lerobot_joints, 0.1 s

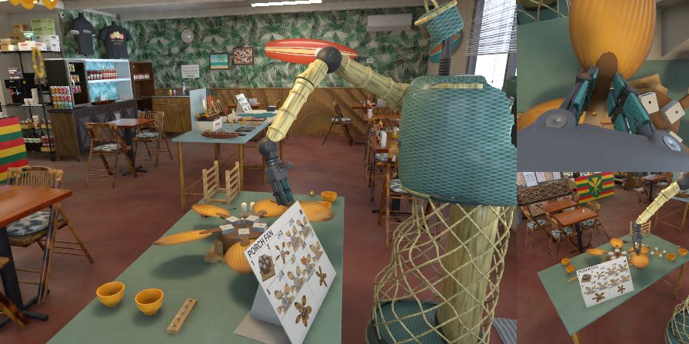R joints 122 -14 27 86 8 -48 -125, 673 203 950, -34 24 -91, 55 83 2, 27. Torso joints 723. Base. Camera 506 1667 1491, 18 -94 -27, -98 -18 -2
{"j1.pos": 122.4, "j2.pos": -14.1, "j3.pos": 27.0, "j4.pos": 86.0, "j5.pos": 8.4, "j6.pos": -48.1, "j7.pos": -125.0, "grip.pos": 24, "t1.pos": 723.0, "forward.pos": 0.0, "left.pos": 0.0, "turn_left.pos": 0.0}

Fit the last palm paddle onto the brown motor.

{"j1.pos": 116.2, "j2.pos": -15.1, "j3.pos": 35.6, "j4.pos": 77.2, "j5.pos": -6.5, "j6.pos": -56.6, "j7.pos": -123.8, "grip.pos": 15, "t1.pos": 723.4, "forward.pos": 0.0, "left.pos": 0.0, "turn_left.pos": 0.0}
